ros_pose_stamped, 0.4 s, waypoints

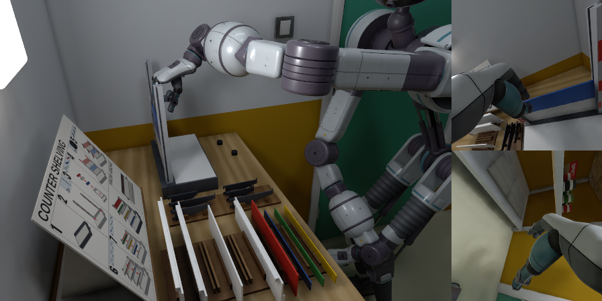R 234 -2 364, -10 -67 -73, 98 -18 3, 119, tips 21 -14 152, 30 130 154, 6 130 154. L 874 -72 1117, 16 5 -99, -92 -36 -17, 3, tips 21 -41 153, 24 -75 155, 9 -54 92. Base. Camera 838 1021 1534, -13 -87 -48, -99 16 -3
right_pose: {position: {x: 0.2341, y: -0.0019, z: 0.3637}, orientation: {x: 0.717, y: 0.594, z: -0.272, w: 0.244}}
right_gripper: {position: 0.1190}
right_thumb: {thumb_x: 0.0213, thumb_y: -0.0136, thumb_z: 0.1519}
right_index: {index_x: 0.0299, index_y: 0.1296, index_z: 0.1536}
right_middle: {middle_x: 0.0058, middle_y: 0.1303, middle_z: 0.1545}
left_pose: {position: {x: 0.8742, y: -0.0723, z: 1.1168}, orientation: {x: -0.824, y: 0.560, z: -0.053, w: 0.067}}
left_gripper: {position: 0.0031}
left_thumb: {thumb_x: 0.0215, thumb_y: -0.0411, thumb_z: 0.1534}
left_index: {index_x: 0.0239, index_y: -0.0752, index_z: 0.1547}
left_middle: {middle_x: 0.0087, middle_y: -0.0540, middle_z: 0.0924}
base: {forward: 0.0000, left: 0.0000, turn_left: 0.000}

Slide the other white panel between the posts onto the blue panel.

right_pose: {position: {x: 0.2341, y: -0.0018, z: 0.3636}, orientation: {x: 0.717, y: 0.594, z: -0.271, w: 0.244}}
right_thumb: {thumb_x: 0.0212, thumb_y: -0.0135, thumb_z: 0.1519}
right_index: {index_x: 0.0300, index_y: 0.1295, index_z: 0.1536}
right_middle: {middle_x: 0.0057, middle_y: 0.1302, middle_z: 0.1545}
left_pose: {position: {x: 0.7668, y: 0.0532, z: 1.1391}, orientation: {x: -0.806, y: 0.584, z: -0.057, w: 0.079}}
left_gripper: {position: 0.0029}
left_thumb: {thumb_x: 0.0215, thumb_y: -0.0409, thumb_z: 0.1536}
left_index: {index_x: 0.0236, index_y: -0.0756, index_z: 0.1551}
left_middle: {middle_x: 0.0087, middle_y: -0.0542, middle_z: 0.0925}
base: {forward: -0.0001, left: 0.0000, turn_left: 0.000}
